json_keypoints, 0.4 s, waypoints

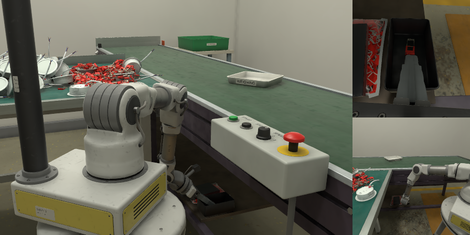R 598 -55 28, 49 -59 -65, -77 -64 1, 0. Camera -644 -438 769, 88 38 -29, 39 -92 0
{"arm": {"points": [540.0, 15.2, 106.3, 605.9, -48.9, 28.4, 590.6, -61.7, 28.5]}}

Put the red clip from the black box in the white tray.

{"arm": {"points": [553.3, -4.7, 105.5, 633.4, -56.3, 28.4, 596.7, -89.5, 28.4]}}
